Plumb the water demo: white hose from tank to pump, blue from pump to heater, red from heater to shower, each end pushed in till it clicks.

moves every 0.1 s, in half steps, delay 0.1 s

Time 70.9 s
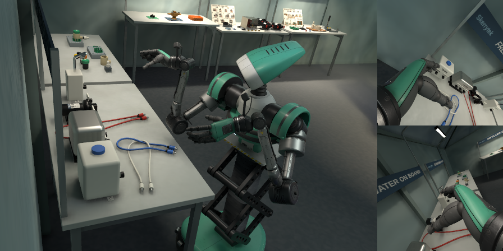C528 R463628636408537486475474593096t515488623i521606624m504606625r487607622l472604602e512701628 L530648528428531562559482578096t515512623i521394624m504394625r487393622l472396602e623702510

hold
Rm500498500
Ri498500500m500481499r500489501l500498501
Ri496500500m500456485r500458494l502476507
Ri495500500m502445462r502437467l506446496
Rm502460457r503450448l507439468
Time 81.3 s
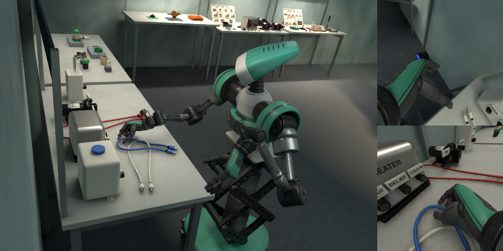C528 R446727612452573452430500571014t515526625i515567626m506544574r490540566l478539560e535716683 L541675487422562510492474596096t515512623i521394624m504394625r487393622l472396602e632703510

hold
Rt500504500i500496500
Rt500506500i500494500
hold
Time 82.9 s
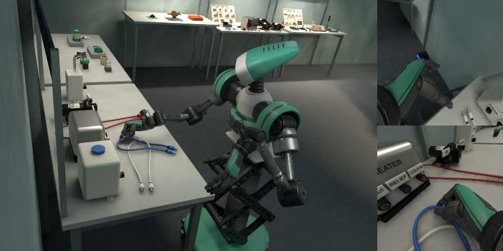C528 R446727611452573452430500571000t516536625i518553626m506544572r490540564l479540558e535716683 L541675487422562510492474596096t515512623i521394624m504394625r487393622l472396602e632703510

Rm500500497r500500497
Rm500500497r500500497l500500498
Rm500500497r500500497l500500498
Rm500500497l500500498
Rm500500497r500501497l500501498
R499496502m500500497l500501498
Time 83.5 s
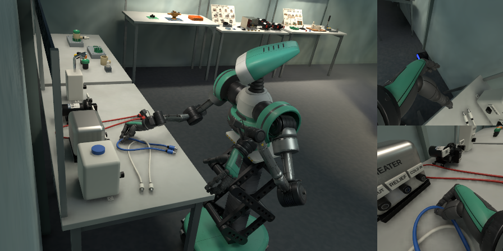C528 R446727611452573452430500571000t516537625i516554626m506544567r490540559l479540554e535716683 L541675487422562510492474596096t515512623i521394624m504394625r487393622l472396602e632703510

R499484504m500500497
R500468507499502502500m500501498r499501499l500501499
R500450510498504503500l500501499
R499438512495506504500r500501499e486488503
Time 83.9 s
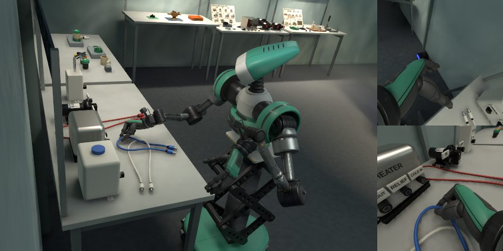C528 R446722612451573452430500572000t516537625i516553626m506545563r490541557l478541552e534715683 L541675487422562510492474596096t515512623i521394624m504394625r487393622l472396602e632703510

R499430516493508507500r500502499
R498424520492510509500
R498424528490510510500
R497426532492512512500
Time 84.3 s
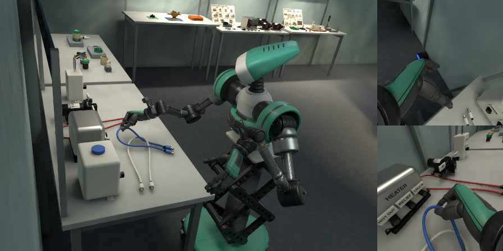C528 R445707616444567451435501576000t516537625i516553626m506545563r490543556l478541551e532713683 L541675487422562510492474596096t515512623i521394624m504394625r487393622l472396602e632703510

R494432540493514510500e488486511
R494434544494514508500
R492438550494512508500
R491444555495512507500
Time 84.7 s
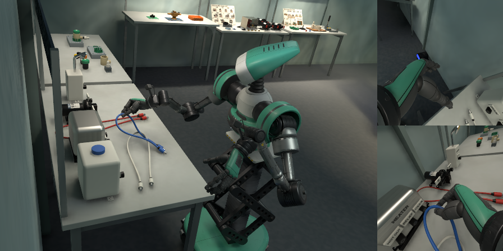C528 R444694623436561453441500581000t516537625i516553626m506545563r490543556l478541551e530711685 L541675487422562510492474596096t515512623i521394624m504394625r487393622l472396602e632703510

R491448559498512503500
R490452564499512502500
R489458565499510502500e493482527
R488462563499508502500
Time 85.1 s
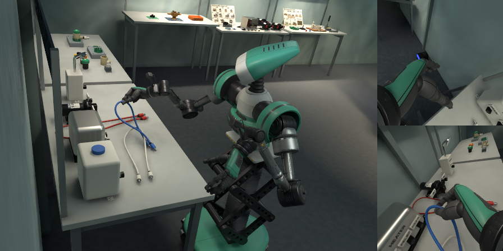C528 R441682638430558458449500586000t516537625i516553626m506545563r490543556l478541551e528707690 L541675487422562510492474596096t515512623i521394624m504394625r487393622l472396602e632703510

R491468555499506502500
R493476542
R496486524
hold
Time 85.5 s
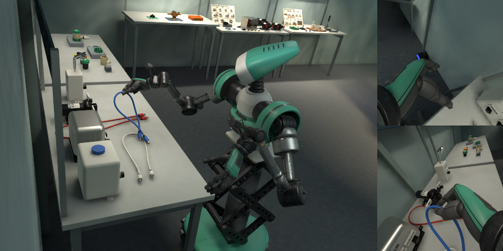C528 R439676647428557460452501588000t516537625i516553626m506545563r490543556l478541551e528705693 L541675487422562510492474596096t515512623i521394624m504394625r487393622l472396602e632703510

hold
hold
hold
hold
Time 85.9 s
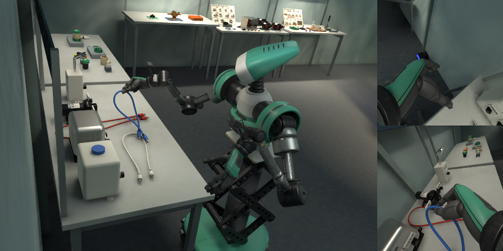C528 R439676648428557460452501588000t516537625i516553626m506545563r490543556l478541551e528705693 L541675487422562510492474596096t515512623i521394624m504394625r487393622l472396602e632703510

hold
R493498524
R485496550
R481494574500504500500e514492539
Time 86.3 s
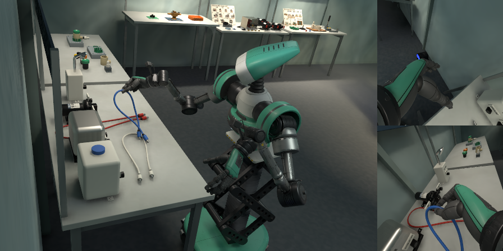C528 R438676651428557460452500588000t516537625i516553626m506545563r490543556l478541551e528705694 L541675487422562510492474596096t515512623i521394624m504394625r487393622l472396602e632703510

R477492586500506500500e516490540
R474490594499508502500e517490536
R472490597501510503500e516492530
R472496597501512503500e515492527
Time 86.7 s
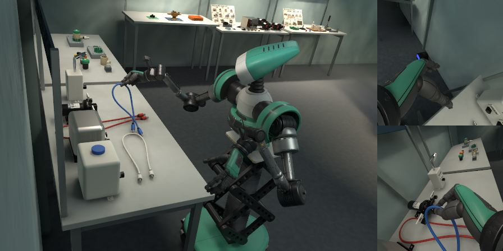C528 R433674670426556463456501590000t516537625i516553626m506545563r490543556l478541551e531703702 L541674487422562510492474596096t515512623i521394624m504394625r487393622l472396602e632703510

R473502598499514502500
R475508597500514500500
R477516596500514500500
R479524595500516500500e515500517
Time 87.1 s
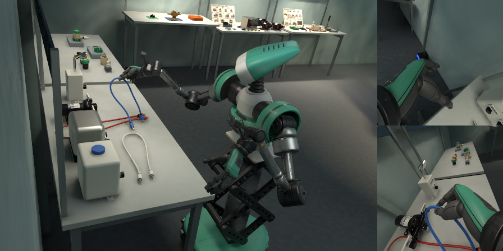C528 R426675693422556471465501594000t516537625i516553626m506545563r490543556l478541551e535702707 L541675487422562510492474596096t515512623i521394624m504394625r487393622l472396602e632703510

R480534593500516500500e516500516
R482542590501516498500e514500512
R483546588502516497500e512502508
R484550584502518494500e505500506
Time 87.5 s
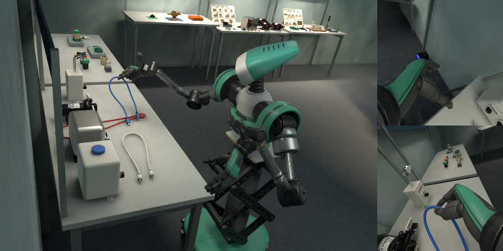C528 R423683710421557479474501597000t516537625i516553626m506545563r490543556l478541551e537702710 L541674487422562510492474596096t515512623i521394624m504394625r487393622l472396602e632703510

R484552584502518494500e501496506
R484552584503516492500
R485552585501516491500
R485552582501516491500
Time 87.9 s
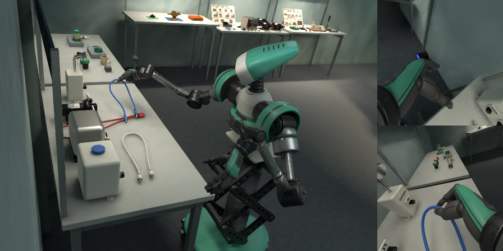C528 R419694728422561489486500599000t516537625i516553626m506545563r490543556l478541551e538701711 L541675487422562510492474596096t515512623i521394624m504394625r487393622l472396602e632703510

R485554582502516489500
R485556582501514488500
R486556580501512488500
R487560579501512491500
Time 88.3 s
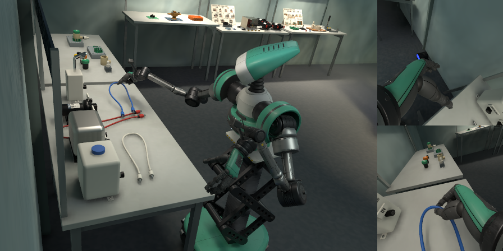C528 R416706746426567497496501600000t516537625i516553626m506545563r490543556l478541551e535698711 L541675487422562510492474596096t515512623i521394624m504394625r487393622l472396602e632703510

R489562575501512491500
R491564569500510493500
R492562560501506496500
R494554547
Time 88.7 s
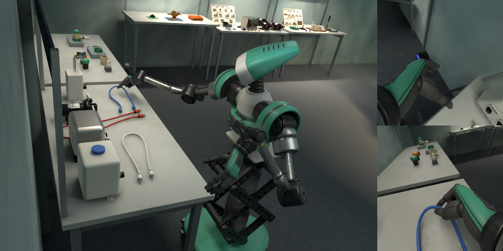C528 R414721763430572502504500600000t516537625i516553626m506545563r490543556l478541551e527692708 L541675487422562510492474596096t515512623i521394624m504394625r487393622l472396602e632703510

R498540535501502498500
R499520519
R499506504500500500500
hold
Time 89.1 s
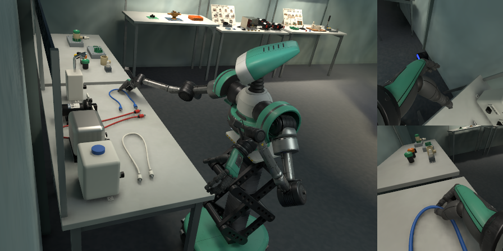C528 R413727768431572503504500600000t516537625i516553626m506545563r490543556l478541551e524689707 L541675487422562510492474596096t515512623i521394624m504394625r487393622l472396602e632703510

hold
R500500500
Rt501513495i502488495m500499502r500499502l500499501
Rt500498498i500504499m500500506r500499504l501499503
Rt500487499i499515499m500499510r500497507l501498507
Rt500485500i499517499r500498507l500499504
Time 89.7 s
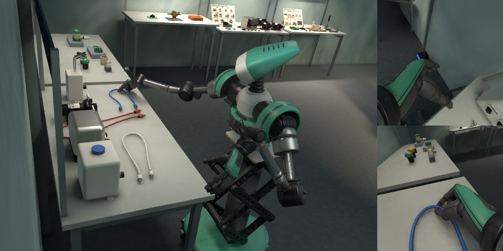C528 R413727768431572503504500600000t515537624i516555626m506544566r490542558l478541552e524689707 L541675487422562510492474596096t515512623i521394624m504394625r487393622l472396602e632703510

Rr500499505
Rt500496500i500505500m500500502l500500502
Rr500500502l501499503
Ri500499500
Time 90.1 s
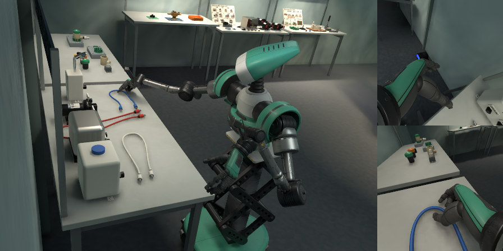C528 R413727768431572503504500600020t515523624i515571625m506544574r490540565l478539557e524689707 L541675487422562510492474596096t515512623i521394624m504394625r487393622l472396602e632703510

hold
R502496501
R507476497
R514454490e529514525
R520438470500496500500
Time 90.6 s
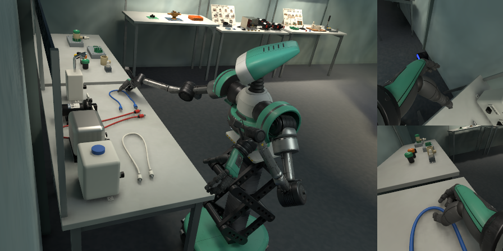C528 R414724767431572503504500600019t515523624i515571625m506544574r490540566l479538559e527690709 L541675487422562510492474596096t515512623i521394624m504394625r487393622l472396602e632703510

R526432448499490502500
R529434426501486503500
R531442410501482503500
R531450402499478504500 L500500500
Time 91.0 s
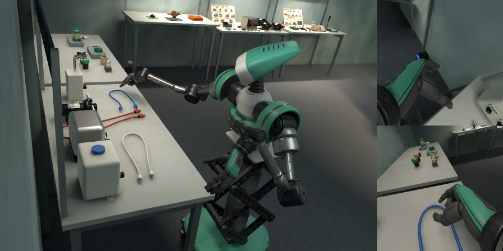C528 R419712758430571499499500600019t515523624i515571625m506544574r490540566l479538559e535695714 L541675487422562510492474596096t515512623i521394624m504394625r487393622l472396602e632703510

R529454401498476503500
R528460400498474503500e535522505
R527464397499472504500e531520504
R528470396499472504500e530522499
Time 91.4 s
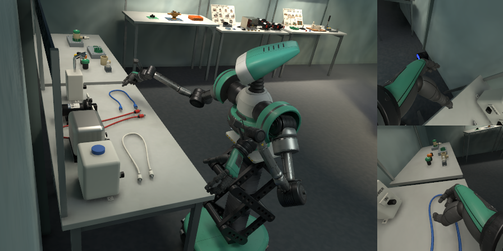C528 R425702737429569488483500599019t515523624i515571625m506544574r490540566l479538559e543701715 L541675487422562510492474596096t515512623i521394624m504394625r487393622l472396602e632703510

R529478394498470503500e528522495
R531486392498468503500e528520495
R529494391497466505500e526522494
R529498391498466503500e523520494
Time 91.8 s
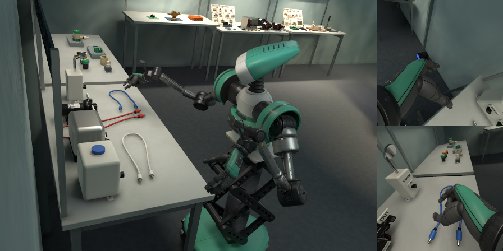C528 R432697711432567471460500592019t515523624i515571625m506544574r490540566l479538559e550707714 L541675487422562510492474596096t515512623i521394624m504394625r487393622l472396602e632703510

R529500391498466503500e519516494
R529500391498464503500e516512494
R528500393497464501500e511508495
R528500393497464501500e504504498
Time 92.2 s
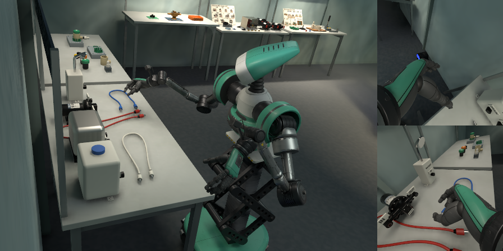C528 R438697691438565456442500581019t515523624i515571625m506544574r490540566l479538559e553709713 L541675487422562510492474596096t515512623i521394624m504394625r487393622l472396602e632703510

R528500393499464502500e501502498
R528500393500464500500e494500498
R526498392500464500500e487496498
R526498392501464498500
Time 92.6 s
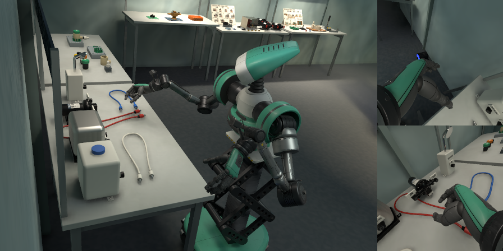C528 R444697668451565441423500564019t515523624i515571625m506544574r490540566l479538559e554710713 L541675487422562510492474596096t515512623i521394624m504394625r487393622l472396602e632703510

R528498393501464498500
R528498393501466498500
R526500392503466499500
R526498392504466498500
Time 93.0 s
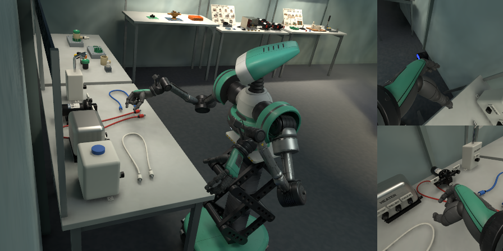C528 R451697644468566432410500543019t515523624i515571625m506544574r490540566l479538559e548709711 L541675487422562510492474596096t515512623i521394624m504394625r487393622l472396602e632703510

R526498392504466498500
R526498392504468498500
R526498392506470499500
R527498390504472501500
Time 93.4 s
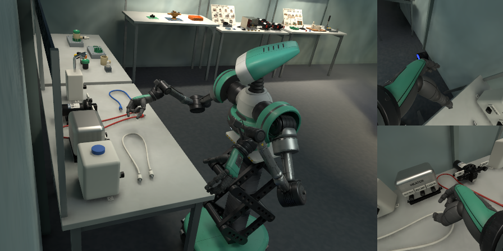C528 R457697621486568428402500520019t515523624i515571625m506544574r490540566l479538559e539707705 L541675487422562510492474596096t515512623i521394624m504394625r487393622l472396602e632703510

R527500390503474499500
R527504390503474499500
R527510390504476501500
R527516390504478501500e472500432
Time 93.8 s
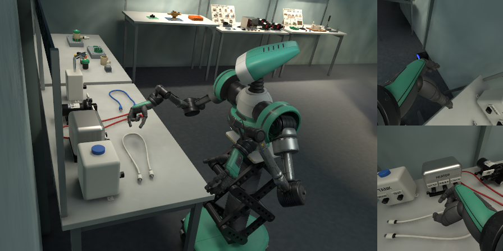C528 R464698595502571429400500498019t515523624i515571625m506544574r490540566l479538559e528708689 L541675487422562510492474596096t515512623i521394624m504394625r487393622l472396602e632703510

R526522392504480501500
R527528394502484501500
R527536397502486501500
R527544404
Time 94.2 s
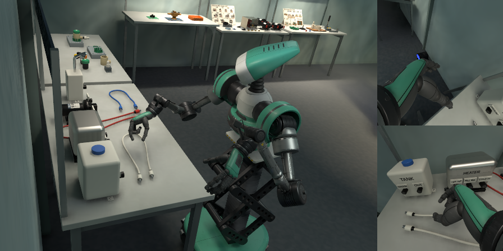C528 R470702575510573432401500486019t515523624i515571625m506544574r490540566l479538559e525708678 L541675487422562510492474596096t515512623i521394624m504394625r487393622l472396602e632703510

R522548415
R516550438
R509544462
R504528483
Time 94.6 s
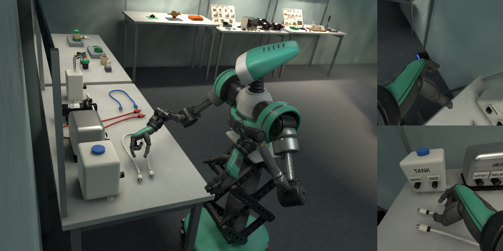C528 R474712558512573433402500482019t515523624i515571625m506544574r490540566l479538559e527711665 L541675487422562510492474596096t515512623i521394624m504394625r487393622l472396602e632703510

R501510496
hold
hold
R503512478i500501500
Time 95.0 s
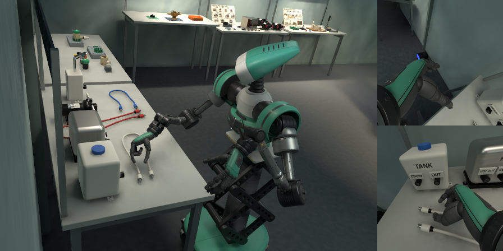C528 R475716555512573433402500482019t515523624i515571625m506544574r490540566l479538559e528712664 L541675487422562510492474596096t515512623i521394624m504394625r487393622l472396602e632703510

R508526457500498500500t500505499i500496499m500500499r500500499l500501500
R509534448t500501500i500499500m499500500r500501500
R507536454500498500500t500502500i500499500e500498471
R507538466t500507499i500493499m500500499r500500498l500500499e494494484
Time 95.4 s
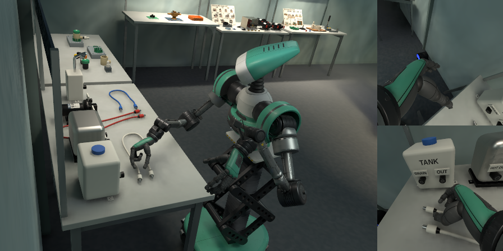C528 R476720548513573433402500481015t515526624i516569625m506543574r490540566l479539559e529713659 L541675487422562510492474596096t515512623i521394624m504394625r487393622l472396602e632703510

R503534478t500499500i500501500m500500501r500499500l500499500e491490496
R502528487t500504499i500495499m500500499r500500499l500500499e496494499
R502522494t499497501i499502501m500500501r500500501l500500501
R501514498t500504500i500496500m500500499r500501500l501500500
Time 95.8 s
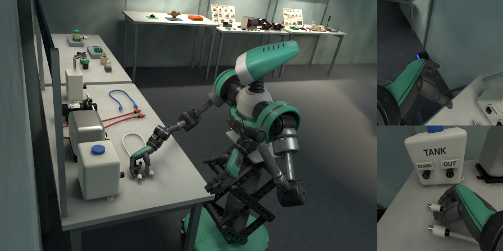C528 R477728542513573433402500481011t516528623i516566624m506543573r490540565l478539559e528711657 L541674487422562510492474596096t515512623i521394624m504394625r487393622l472396602e632703510

Rt500509498i501491498m500500497r500500497l501501498
Rt500512497i502488497
Rt499506499i500495499m500500497r500500497l501500497
Rt498502500i499499500m500500497r500500497l500500498
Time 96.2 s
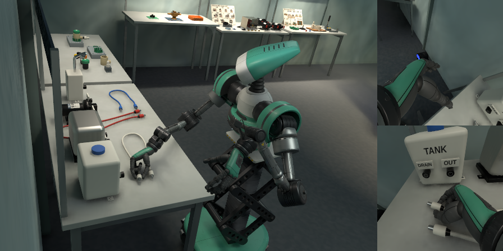C528 R477728542513573433402500481007t517531623i516563624m506543571r490540563l479540557e528711657 L541675487422562510492474596096t515512623i521394624m504394625r487393622l472396602e632703510

R502506504t499510497i501491497m500500497l500500498
R503502507t500520493i503481493m500500497r500500497l500500498
Rt501525490i504476490m500500497l500500498
Ri503477491m500500497r500501497l500501498
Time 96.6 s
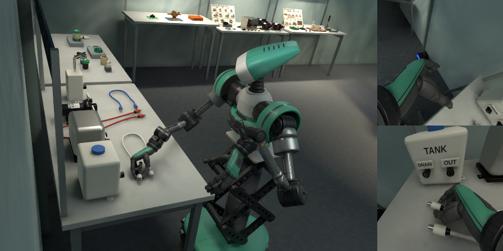C528 R477728543513573433402500481006t517532623i516562624m506543567r490540560l479540555e528711657 L541675487422562510492474596096t515512623i521394624m504394625r487393622l472396602e632703510

Rl500501498
R499500502m500501498l500501498
R500494500t501525491i504477491r499501499
R500484500
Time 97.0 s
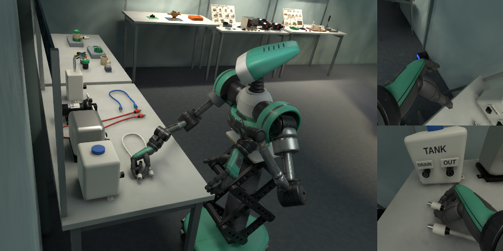C528 R477728543513573433402500481005t517533623i515562624m506544564r490541557l479541552e528711657 L541675487422562510492474596096t515512623i521394624m504394625r487393622l472396602e632703510

R500468500t501522492i504479492m500501499r500501499l500501499
R502456501t500514496i502486496r500501499
R502450501t500511497i502489497
R500452500r500501499
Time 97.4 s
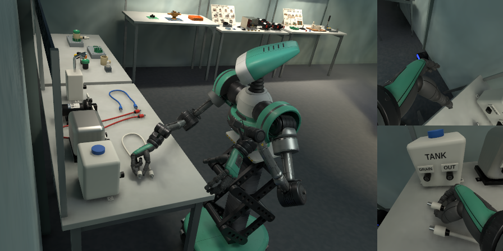C528 R477722543513573433402500481006t516533624i516563625m506545563r490542556l478542551e527710657 L541675487422562510492474596096t515512623i521394624m504394625r487393622l472396602e632703510

R500464500
R500474500
hold
hold
